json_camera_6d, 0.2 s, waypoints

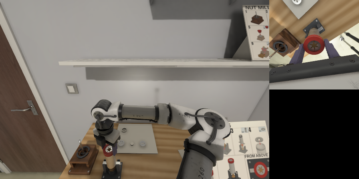R -122 286 430, 0 93 38, 90 16 -40, 57. Base. Camera 607, 0 -93 -38
{"arm": {"position": [-0.122, 0.286, 0.430], "rotation": [0.432, -0.343, 0.834, 0.902, 0.159, -0.401], "gripper": 0.057}, "base": [0.000, 0.000, 0.000]}

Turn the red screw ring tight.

{"arm": {"position": [-0.122, 0.289, 0.431], "rotation": [0.794, -0.231, 0.562, 0.608, 0.296, -0.737], "gripper": 0.064}, "base": [0.000, 0.000, 0.000]}
